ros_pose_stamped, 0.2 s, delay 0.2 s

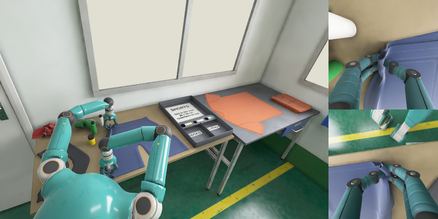R 294 76 825, -1 -1 -100, -65 76 0, 0, tips 0 -5 141, 12 9 144, -12 8 144. L 663 296 818, 0 1 -100, 52 -85 -1, 2, tips 0 7 142, 12 -12 145, -12 -12 145. Base. Camera -244 -350 1727, 81 21 -55, 30 -95 8
right_pose: {position: {x: 0.2936, y: 0.0762, z: 0.8251}, orientation: {x: 0.349, y: -0.937, z: 0.002, w: 0.006}}
right_gripper: {position: 0.0000}
right_thumb: {thumb_x: 0.0000, thumb_y: -0.0049, thumb_z: 0.1414}
right_index: {index_x: 0.0115, index_y: 0.0088, index_z: 0.1444}
right_middle: {middle_x: -0.0115, middle_y: 0.0078, middle_z: 0.1445}
left_pose: {position: {x: 0.6632, y: 0.2956, z: 0.8183}, orientation: {x: -0.962, y: -0.273, z: 0.000, w: 0.005}}
left_gripper: {position: 0.0020}
left_thumb: {thumb_x: 0.0000, thumb_y: 0.0073, thumb_z: 0.1420}
left_index: {index_x: 0.0115, index_y: -0.0116, index_z: 0.1453}
left_middle: {middle_x: -0.0115, middle_y: -0.0120, middle_z: 0.1451}
base: {forward: 0.0000, left: 0.0000, turn_left: 0.000}

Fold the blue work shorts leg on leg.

right_pose: {position: {x: 0.3033, y: 0.0669, z: 0.8668}, orientation: {x: 0.356, y: -0.934, z: 0.000, w: 0.004}}
right_thumb: {thumb_x: 0.0000, thumb_y: 0.0088, thumb_z: 0.1340}
right_index: {index_x: 0.0115, index_y: -0.0050, index_z: 0.1385}
right_middle: {middle_x: -0.0115, middle_y: -0.0055, middle_z: 0.1383}
left_pose: {position: {x: 0.6704, y: 0.2890, z: 0.8417}, orientation: {x: -0.958, y: -0.288, z: 0.002, w: 0.002}}
left_gripper: {position: 0.0000}
left_thumb: {thumb_x: 0.0000, thumb_y: -0.0087, thumb_z: 0.1340}
left_index: {index_x: 0.0115, index_y: 0.0044, index_z: 0.1383}
left_middle: {middle_x: -0.0115, middle_y: 0.0038, middle_z: 0.1381}
base: {forward: -0.0002, left: 0.0001, turn_left: 0.000}
